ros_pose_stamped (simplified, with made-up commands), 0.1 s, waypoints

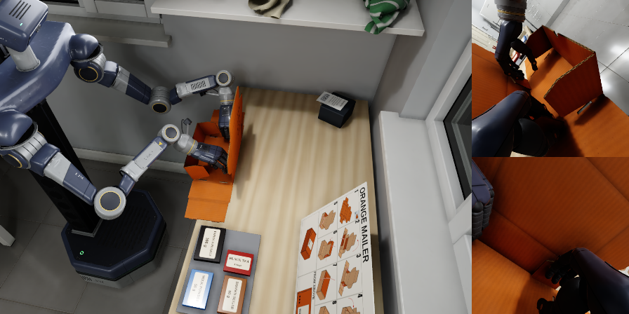R 613 39 845, 34 2 -94, 94 4 34, 33, tips 15 23 125, 21 71 125, 4 70 125, -12 72 122, -28 73 109. L 601 225 819, 22 -1 -98, -4 100 -2, 0, tips 18 -43 122, 21 -55 125, 5 -55 124, -12 -54 121, -27 -57 109. Base. Camera 854 -754 1872, -15 63 -76, 98 21 -1
right_pose: {position: {x: 0.6132, y: 0.0394, z: 0.8451}, orientation: {x: 0.681, y: 0.711, z: 0.127, w: 0.119}}
right_gripper: {position: 0.0327}
right_thumb: {thumb_x: 0.0153, thumb_y: 0.0226, thumb_z: 0.1246}
right_index: {index_x: 0.0207, index_y: 0.0709, index_z: 0.1255}
right_middle: {middle_x: 0.0039, middle_y: 0.0697, middle_z: 0.1250}
right_ring: {ring_x: -0.0122, ring_y: 0.0720, ring_z: 0.1217}
right_little: {little_x: -0.0278, little_y: 0.0735, little_z: 0.1094}
left_pose: {position: {x: 0.6012, y: 0.2248, z: 0.8188}, orientation: {x: -0.023, y: 0.994, z: -0.006, w: 0.111}}
left_gripper: {position: 0.0000}
left_thumb: {thumb_x: 0.0175, thumb_y: -0.0428, thumb_z: 0.1222}
left_index: {index_x: 0.0205, index_y: -0.0551, index_z: 0.1251}
left_middle: {middle_x: 0.0047, middle_y: -0.0554, middle_z: 0.1238}
left_ring: {ring_x: -0.0123, ring_y: -0.0542, ring_z: 0.1207}
left_little: {little_x: -0.0269, little_y: -0.0567, little_z: 0.1092}
base: {forward: 0.0000, left: 0.0000, turn_left: 0.000}

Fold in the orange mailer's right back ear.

right_pose: {position: {x: 0.6083, y: 0.0360, z: 0.8858}, orientation: {x: 0.669, y: 0.734, z: 0.084, w: 0.080}}
right_gripper: {position: 0.0386}
right_thumb: {thumb_x: 0.0153, thumb_y: 0.0206, thumb_z: 0.1246}
right_index: {index_x: 0.0207, index_y: 0.0729, index_z: 0.1255}
right_middle: {middle_x: 0.0039, middle_y: 0.0757, middle_z: 0.1256}
right_ring: {ring_x: -0.0122, ring_y: 0.0740, ring_z: 0.1217}
right_little: {little_x: -0.0278, little_y: 0.0755, little_z: 0.1094}
left_pose: {position: {x: 0.6007, y: 0.2265, z: 0.8029}, orientation: {x: -0.018, y: 0.994, z: -0.002, w: 0.108}}
left_thumb: {thumb_x: 0.0181, thumb_y: -0.0580, thumb_z: 0.1159}
left_index: {index_x: 0.0202, index_y: -0.0448, index_z: 0.1215}
left_middle: {middle_x: 0.0047, middle_y: -0.0533, middle_z: 0.1230}
left_ring: {ring_x: -0.0120, ring_y: -0.0542, ring_z: 0.1209}
left_little: {little_x: -0.0277, little_y: -0.0561, little_z: 0.1086}
